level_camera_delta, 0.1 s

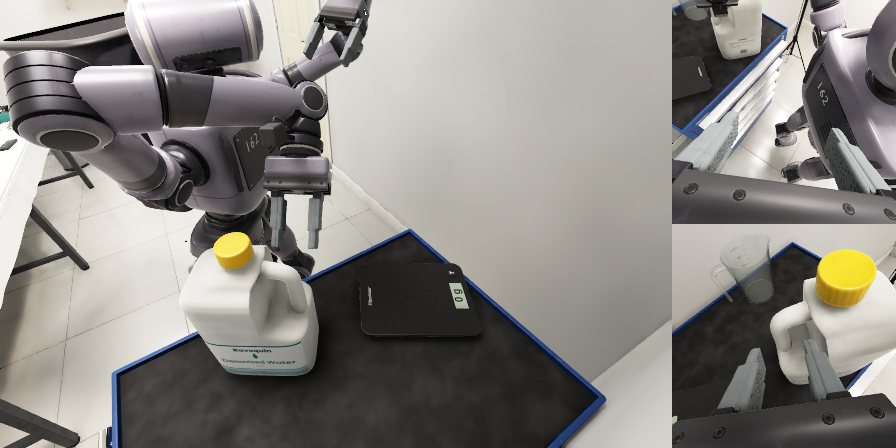R -81 322 325, -9 68 -73, -99 -1 11, 44. L -32 179 770, -46 68 -58, -81 -5 59, 94. Camera 546, -4 67 74, 100 6 0

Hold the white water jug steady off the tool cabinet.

R500503499499500500500 L500500500
